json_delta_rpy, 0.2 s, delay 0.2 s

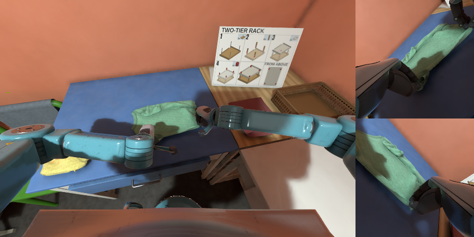R 479 -106 809, 3 1 -100, 94 34 4, 0, tips 16 45 122, 20 56 125, 4 52 124. L 383 106 818, 3 1 -100, -97 -24 -3, 0, tips 16 -44 121, 18 -59 125, 4 -57 125. Base. Head 0 55. Camera 155 0 1314, 57 0 -82, 0 -100 0

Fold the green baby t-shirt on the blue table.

{"right": {"position": {"x": 1.2, "y": -0.1, "z": 3.7}, "rotation": {"roll": -0.5, "pitch": 0.8, "yaw": 0.0}, "middle": {"middle_x": 0.1, "middle_y": -1.2, "middle_z": 0.1}}, "left": {"position": {"x": 2.5, "y": 0.5, "z": 12.2}, "rotation": {"roll": 0.0, "pitch": 0.8, "yaw": -0.5}}}
